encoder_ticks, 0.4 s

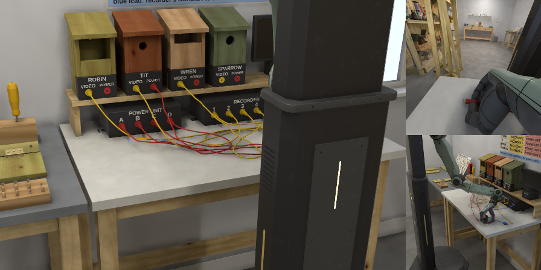R joints 42 16 66 -42 -103 160, 292 -425 -2, -11 -50 -86, -98 22 0, 1, tips 23 40 129, 25 67 131, 8 52 90, -13 48 80. Torso joints 734. Base. Camera -967 624 630, 86 -35 -36, -38 -93 1
2522,2234,2798,1573,872,3863,1,23,40,129,25,67,131,8,52,90,-13,48,80,734,0,0,2048

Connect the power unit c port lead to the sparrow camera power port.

2519,2225,2821,1569,863,3851,0,23,50,124,27,56,126,8,51,86,-13,48,75,734,0,0,2048
